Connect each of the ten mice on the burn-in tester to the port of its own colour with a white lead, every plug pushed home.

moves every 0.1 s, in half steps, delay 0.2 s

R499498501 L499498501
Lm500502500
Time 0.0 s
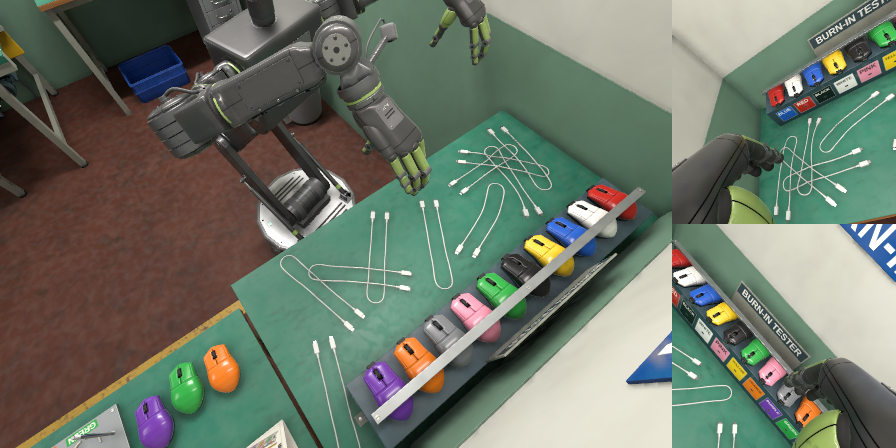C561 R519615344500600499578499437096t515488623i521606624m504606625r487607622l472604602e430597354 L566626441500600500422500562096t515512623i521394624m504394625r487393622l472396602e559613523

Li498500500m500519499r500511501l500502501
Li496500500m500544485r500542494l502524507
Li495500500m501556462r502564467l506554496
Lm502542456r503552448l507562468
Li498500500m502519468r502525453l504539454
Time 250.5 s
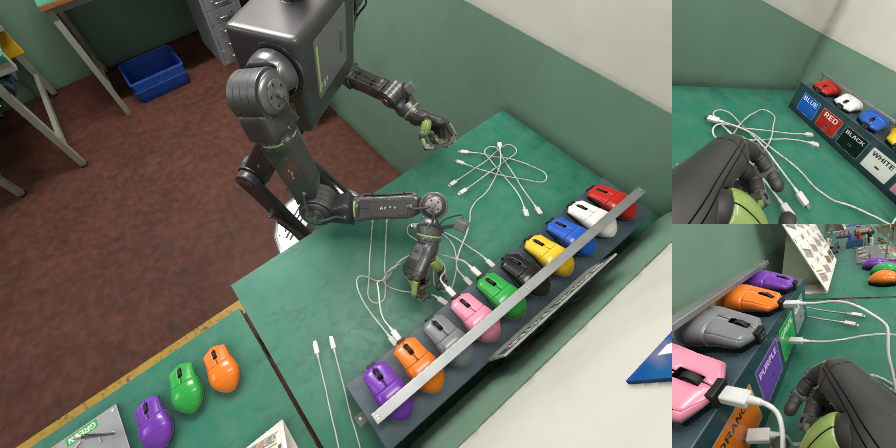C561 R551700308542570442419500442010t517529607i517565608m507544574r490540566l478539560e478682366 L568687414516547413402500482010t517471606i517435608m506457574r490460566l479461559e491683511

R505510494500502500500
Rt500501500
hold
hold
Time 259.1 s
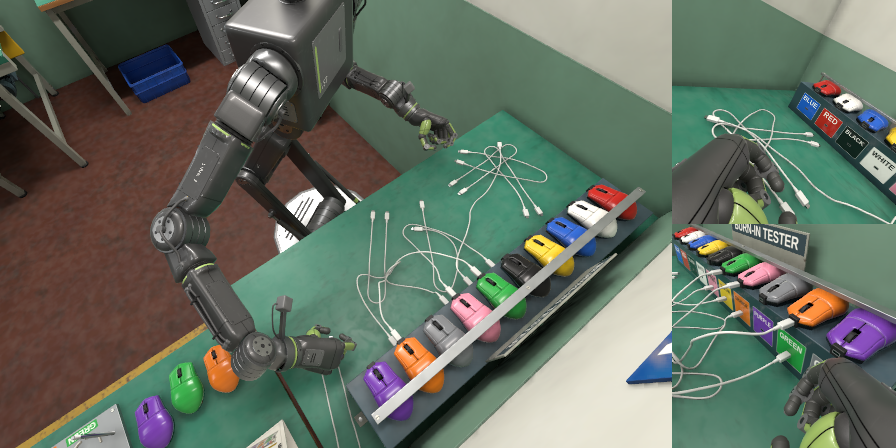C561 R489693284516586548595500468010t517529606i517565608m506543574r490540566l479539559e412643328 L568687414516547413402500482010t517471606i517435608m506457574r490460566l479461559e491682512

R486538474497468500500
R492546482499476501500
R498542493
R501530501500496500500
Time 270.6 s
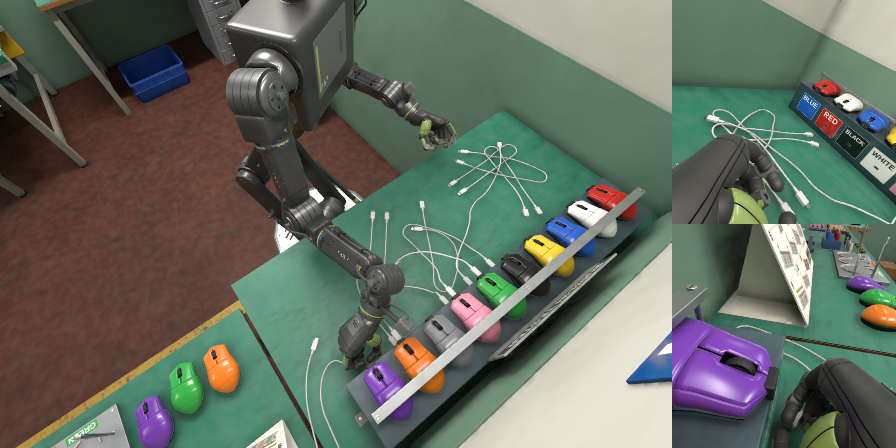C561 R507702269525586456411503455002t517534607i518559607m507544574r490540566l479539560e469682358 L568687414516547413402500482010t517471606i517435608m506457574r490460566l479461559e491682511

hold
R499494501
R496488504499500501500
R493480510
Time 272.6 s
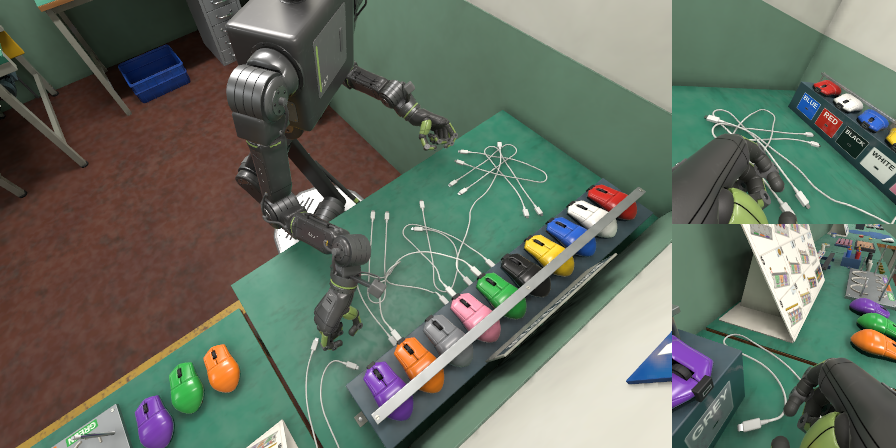C561 R496693281531587460421500439010t517529606i517565608m507544574r490541566l479539560e453685366 L568687414516547413402500482010t517471606i517435608m506457574r490460566l479461559e491682511

R490508475500444500500
R490516475500448500500
R495532482501462499500
R498546490501480499500
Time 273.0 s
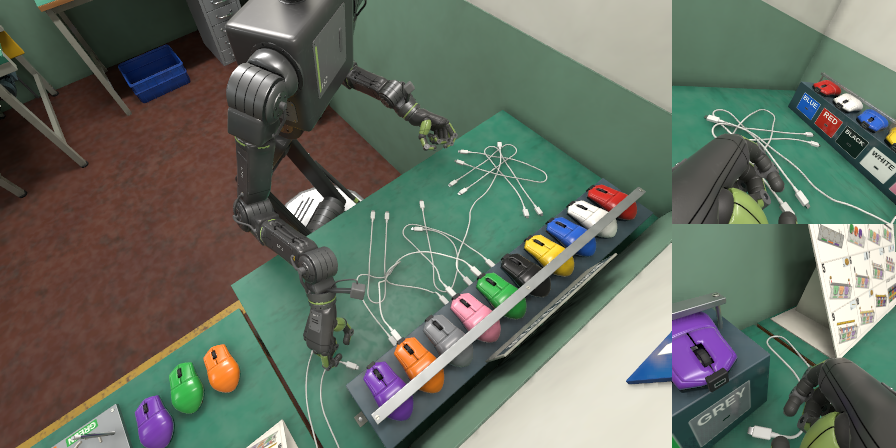C561 R494695275545587478457499410010t517529606i517565608m507544574r490541566l479539560e435682362 L568687414516547413402500482010t517471606i517435608m506457574r490460566l479461559e491683511

R500544497
R500534503
R500516503
hold
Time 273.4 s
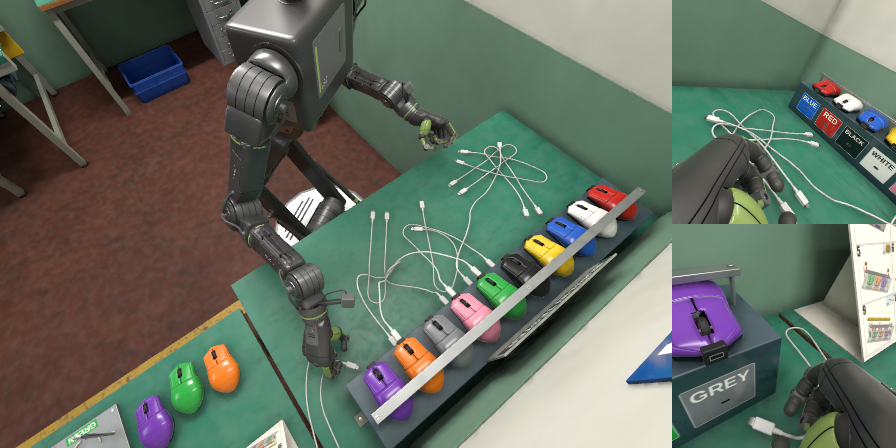C561 R494704273548587485470500405010t517529606i517565608m507544574r490541566l479539560e429679361 L568687414516547413402500482010t517471606i517435608m506457574r490460566l479461559e491683511

hold
hold
R511508494492500503500t500499500i500501500
R518516486488500505500
R518520486488502505500i500501500e517506502
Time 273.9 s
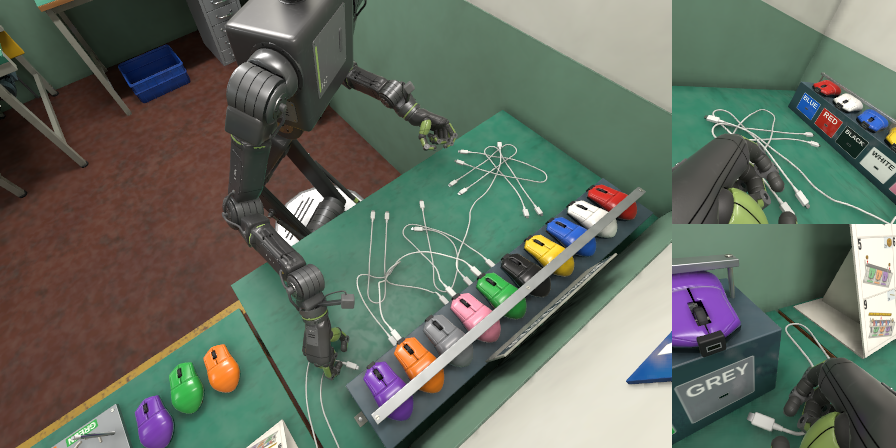C561 R494705273548586485470500405010t517529606i517565608m507544574r490541566l479539560e429680362 L568687414516547413402500482010t517471606i517435608m506457574r490460566l479461559e491683511

R512520489489502503500
R507522495493500502500
R503518500
R501508501
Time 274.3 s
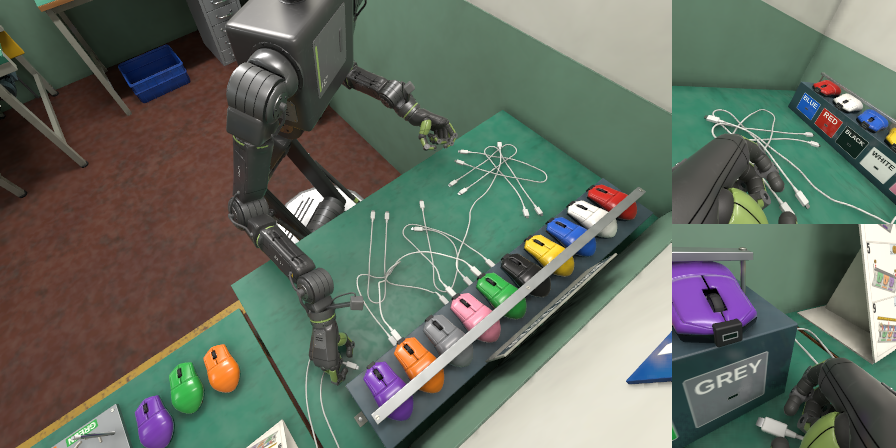C561 R497709270545586478469492405011t517528606i517566608m507544574r490541566l479539560e433681363 L568687414516547413402500482010t517471606i517435608m506457574r490460566l479461559e491682511

hold
Rt500504501i501495500
hold
Ri500495500
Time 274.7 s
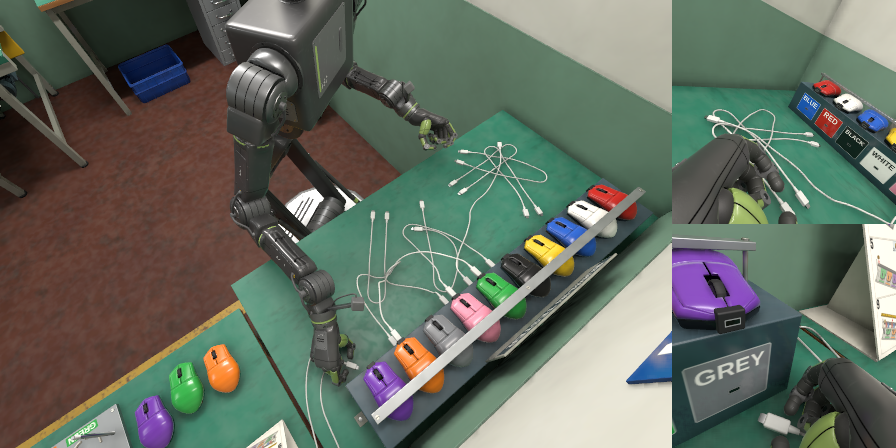C561 R497712269545586476470489405011t518529606i517566608m507544574r490541566l479539560e433681363 L568687414516547413402500482010t517471606i517435608m506457574r490460566l479461559e491682511

R500504500t499503500i500495500
Ri500495500
Ri501495500
Rt499500499i500497498
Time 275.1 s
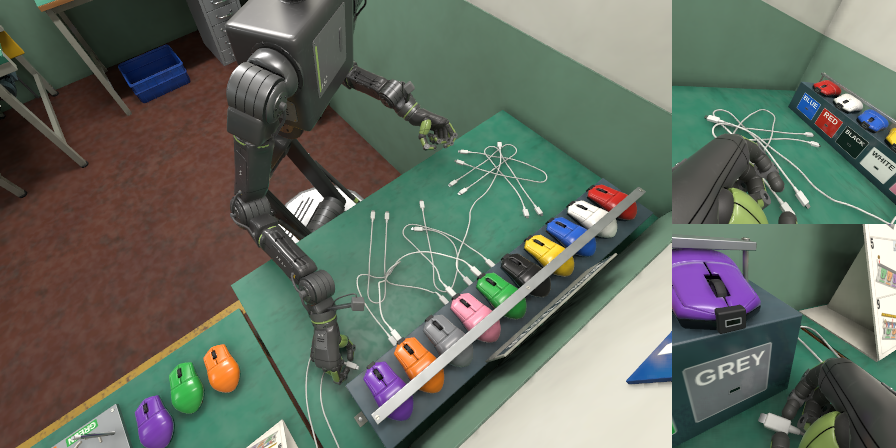C561 R497712269545586476470489405004t519532606i518560608m507544574r490541566l479539560e433681363 L568687414516547413402500482010t517471606i517435608m506457574r490460566l479461559e491682511

Rt500505497i502493495m500500498r500500498l500500498
Rt500511494i502489492m500500497r500500497l501500497
Rt500512495i502488493m500500497
Rt500512495i503486492m500500497r500500497l501501497
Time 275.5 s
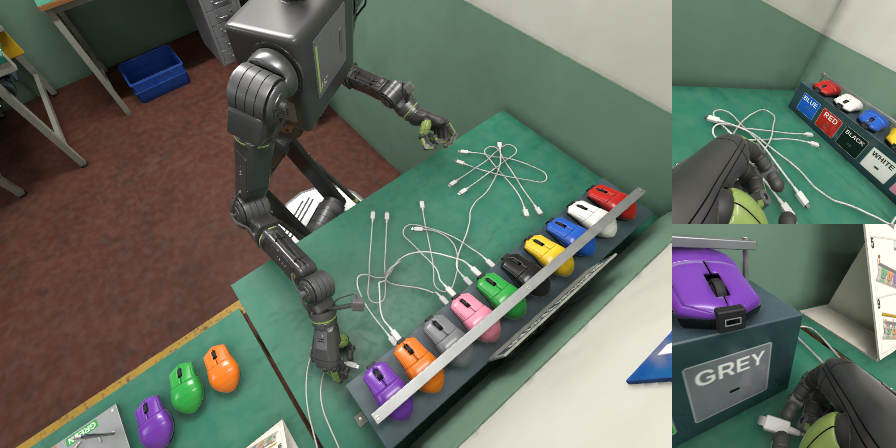C561 R497712269545586476470489405002t519533605i518557608m507544573r490541566l479539560e433681363 L568687414516547413402500482010t517471606i517435608m506457574r490460566l479461559e491682511

Rm500500497r500500497
Rm500500497l500500498
Rm500500497r500500497l500500498
hold
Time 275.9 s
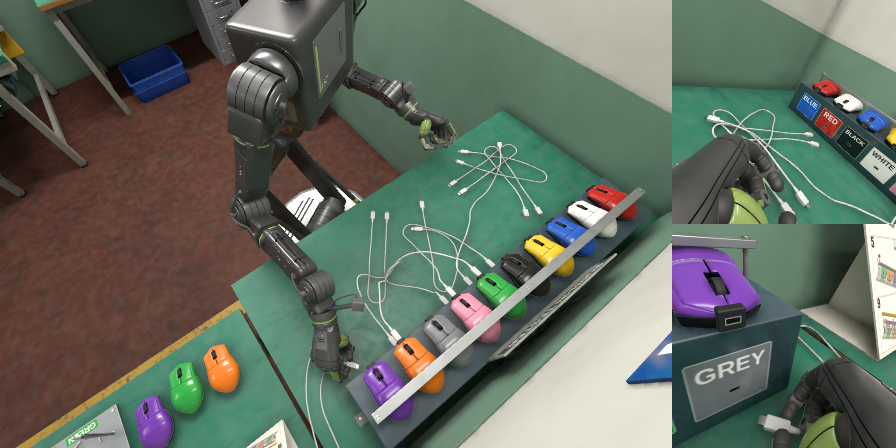C561 R497712269545586476470490405001t519534605i518558609m507544569r490541562l479540556e433681363 L568687414516547413402500482010t517471606i517435608m506457574r490460566l479461559e491682511

R500498500m500500497r500501497l500501498
R500488500504502498500
R500476503508504497500i503485490m500500497r500501498l500501498
R501460514510512495500t500508497i502489493m500501498r500501498l500501498
R500448527511526494500t500504499i502492495m500501498
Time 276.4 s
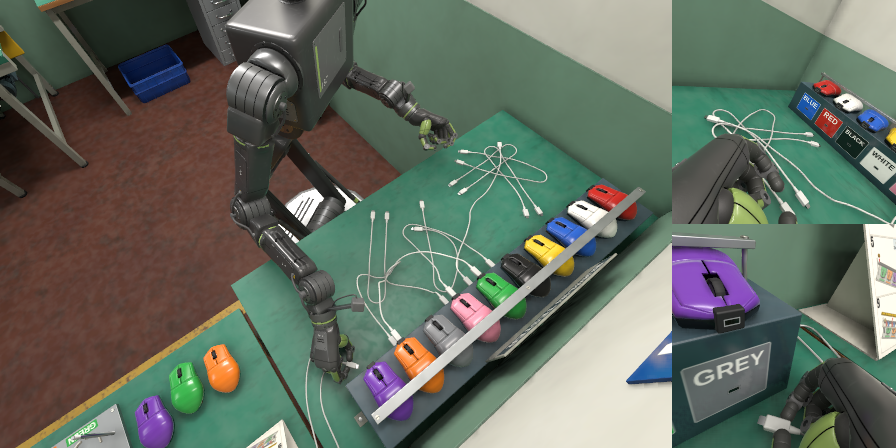C561 R497712269545586477469491405001t519535605i518558609m507544565r490541558l479540553e433681363 L568687414516547413402500482010t517471606i517435608m506457574r490460566l479461559e491682511

R499452540507542495500r499501499l500501499e548520527
R500462548503552497500t500506498i502490494r499501499e559520536
R501472550501556496500t501508497i502489493e547512523
R504480541501554496500t501510496i502488492e531504498
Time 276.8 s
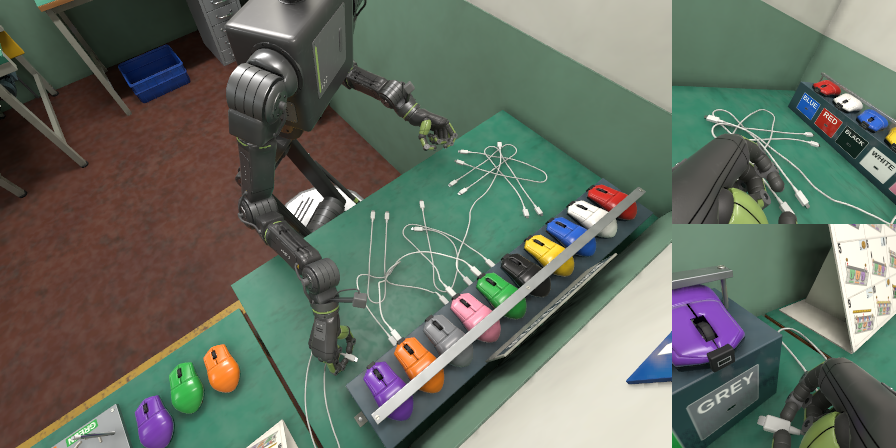C561 R497702274544586474451499413002t518534606i519558609m507545563r490542556l478541551e439684366 L568687414516547413402500482010t517471606i517435608m506457574r490460566l479461559e491683511

R512500516507542490500t501511495i502487491e536502487
R521518492511528485500t501513494i501485490e543502488
R520524483511514485500t501511495i499487491e533500490
R515518484508504488500t501506497i498491494
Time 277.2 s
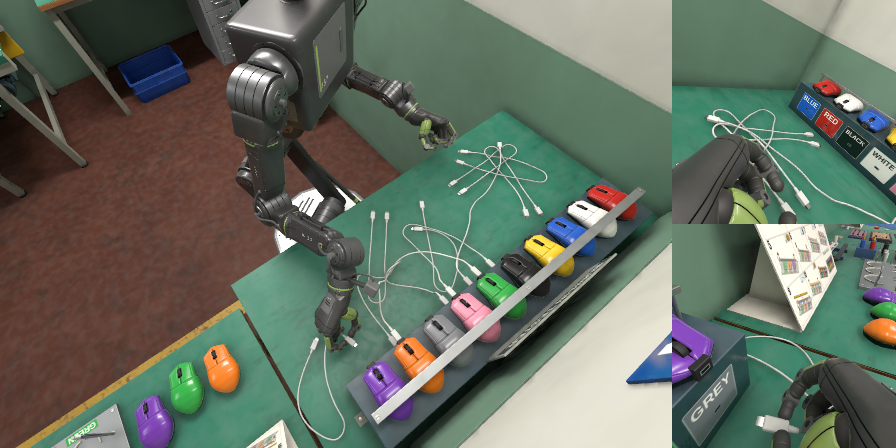C561 R497699281537584461423505437002t518534606i522558609m507545563r490543556l478542551e448685367 L568687414516547413402500482010t517471606i517435608m506457574r490460566l479461559e491683511

R508510491t501504498i499493495
hold
Rt501505498
hold
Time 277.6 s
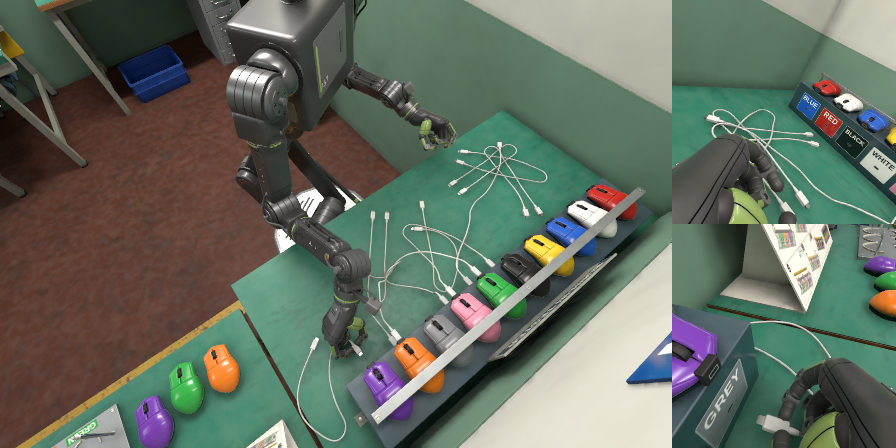C561 R501703278542583464420515442002t518534606i520557609m507545563r490543556l478542551e453685366 L568687414516547413402500482010t517471606i517435608m506457574r490460566l479461559e491683511

hold
hold
R509496487499498516500
R518494473497496527500
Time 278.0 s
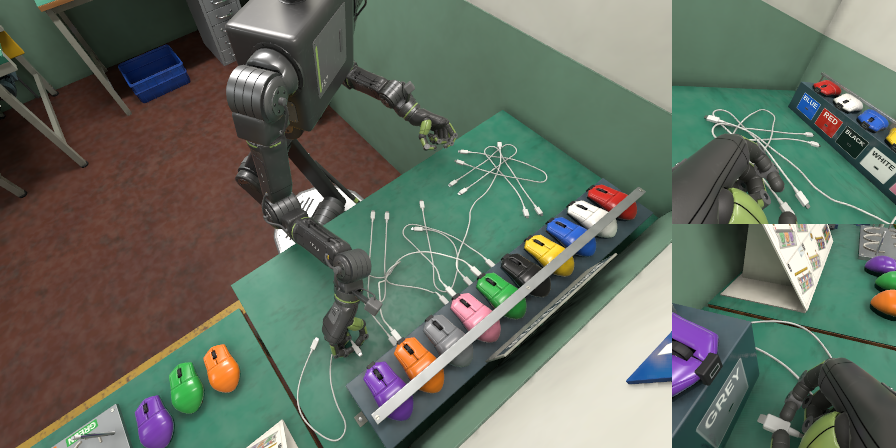C561 R501703278542583464420515442002t519534606i519557609m507545563r490543556l478542551e453685366 L568687414516547413402500482010t517471606i517435608m506457574r490460566l479461559e491683511

R518496473498498520500
R515498481
R508498488
R505496494
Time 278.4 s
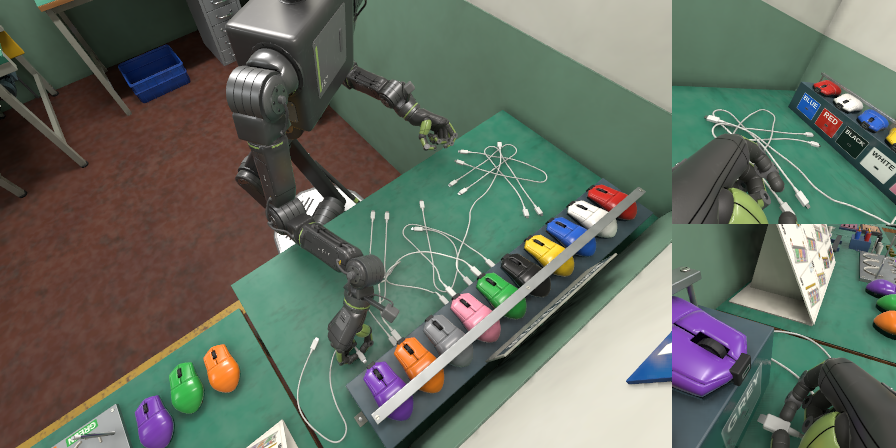C561 R503703274531588464420504441002t519534606i519557609m507545563r490543556l478542551e457683360 L568687414516547413402500482010t517471606i517435608m506457574r490460566l479461559e491683511

R504496496
R504496496
R504498496
Rt500506497i501491494
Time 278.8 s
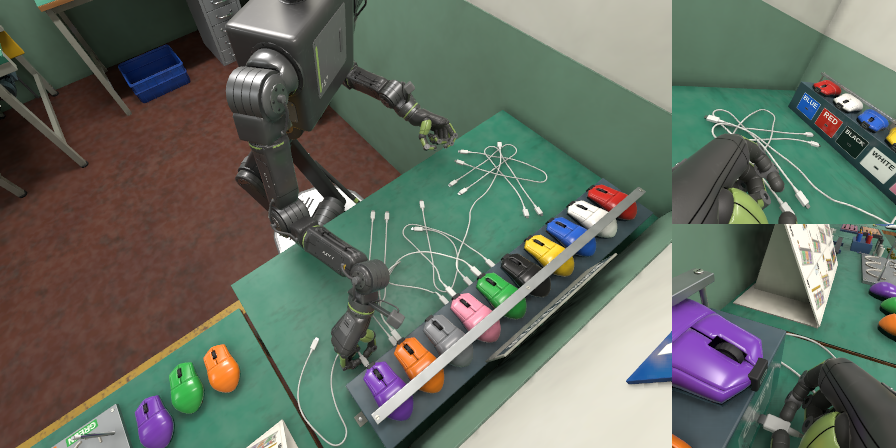C561 R505703272531588464419504441002t519534606i519558609m507545563r490543556l478542551e459683358 L568687414516547413402500482010t517471606i517435608m506457574r490460566l479461559e491683511

Rt501508497i501490494
Rt501509496i502489493
Rt502513493i503485490m500500501
Rt503522487i505478483r500500501l501500501
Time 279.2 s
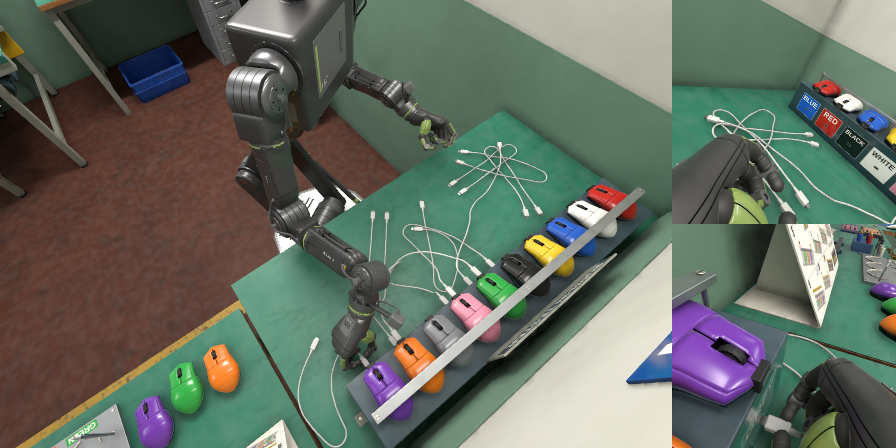C561 R505703271531588464420504441002t518534606i518558608m507545563r490543556l478542551e460683358 L568687414516547413402500482010t517471606i517435608m506457574r490460566l479461559e491683511

R504496498500502500500t504527481i507474477
R508496494501510501500t504528481i506473476
R512498492500516500500i507472476m500500499r500501499
R515496489499514501500l500500499
